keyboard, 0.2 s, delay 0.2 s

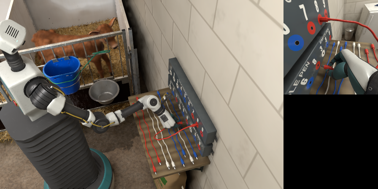R 147 1268 913, 60 75 29, 25 17 -95, 3, tips 16 34 125, 16 58 125, 7 45 62, -10 43 56, -22 42 51. Base. Camera 1350, -4 74 67, 100 5 0

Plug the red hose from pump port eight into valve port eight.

> x3 index 0 -1 0
